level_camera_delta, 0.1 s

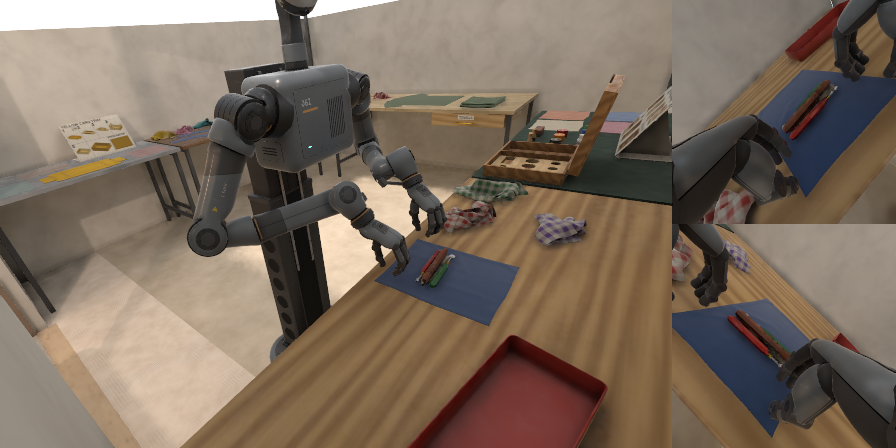R 89 529 737, 2 100 0, 88 -2 -47, 28, tips 17 24 124, 26 69 125, 6 69 125, -15 70 121. L 215 528 898, -1 100 -1, -62 0 79, 27, tips 17 -25 123, 25 -68 125, 6 -69 125, -15 -70 121. Base. Camera 1379, -5 47 88, 99 11 0

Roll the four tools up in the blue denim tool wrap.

R491512500500499501499t500500500i500500501m500500500r500499500 L489514492500500500502t500501500i500500500m500499500r500500500
